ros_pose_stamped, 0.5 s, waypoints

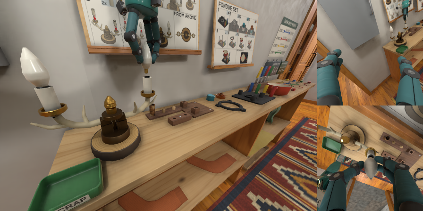R 483 -168 1070, 0 0 -100, 49 -87 0, 23, tips 0 -21 145, 12 18 147, -12 21 147. L 169 443 1155, 88 -43 -20, -47 -78 -41, 126, tips 0 75 145, 12 -74 147, -12 -74 147. Base. Head -29 25. Camera 189 -45 1070, 79 -45 -42, -49 -87 0
right_pose: {position: {x: 0.4831, y: -0.1683, z: 1.0696}, orientation: {x: 0.967, y: 0.255, z: 0.001, w: 0.001}}
right_gripper: {position: 0.0232}
right_thumb: {thumb_x: 0.0000, thumb_y: -0.0210, thumb_z: 0.1453}
right_index: {index_x: 0.0115, index_y: 0.0180, index_z: 0.1465}
right_middle: {middle_x: -0.0115, middle_y: 0.0206, middle_z: 0.1469}
left_pose: {position: {x: 0.1690, y: 0.4428, z: 1.1554}, orientation: {x: 0.701, y: -0.332, z: 0.631, w: 0.008}}
left_gripper: {position: 0.1261}
left_thumb: {thumb_x: 0.0000, thumb_y: 0.0751, thumb_z: 0.1455}
left_index: {index_x: 0.0115, index_y: -0.0741, index_z: 0.1465}
left_middle: {middle_x: -0.0115, middle_y: -0.0741, middle_z: 0.1465}
base: {forward: 0.0000, left: 0.0000, turn_left: 0.000}
head: {pan: -0.513, tilt: 0.431}

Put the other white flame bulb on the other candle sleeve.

right_pose: {position: {x: 0.4831, y: -0.1683, z: 1.0596}, orientation: {x: 0.967, y: 0.255, z: 0.001, w: 0.001}}
right_gripper: {position: 0.0093}
right_thumb: {thumb_x: 0.0000, thumb_y: -0.0085, thumb_z: 0.1407}
right_index: {index_x: 0.0115, index_y: 0.0091, index_z: 0.1436}
right_middle: {middle_x: -0.0115, middle_y: 0.0085, middle_z: 0.1429}
left_pose: {position: {x: 0.1691, y: 0.4426, z: 1.1551}, orientation: {x: 0.698, y: -0.333, z: 0.634, w: 0.003}}
base: {forward: 0.0000, left: -0.0002, turn_left: 0.000}
